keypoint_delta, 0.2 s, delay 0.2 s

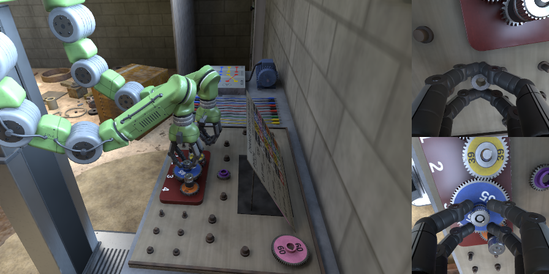R -83 561 753, 0 100 0, 97 0 -25, 16, tips 18 -16 147, 18 16 146, -18 16 147, -18 -16 147. L -8 601 946, 0 100 0, -96 0 29, 0, tips 20 3 145, 18 -6 146, -18 -3 143, -18 3 144. Base. Camera 656, -2 53 85, 100 4 0

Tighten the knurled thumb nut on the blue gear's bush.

R500500500505499484497499514t500499500i500500500m500500500r500500500 L500500500t499477484i500536474m500531478r500466475 B500500500
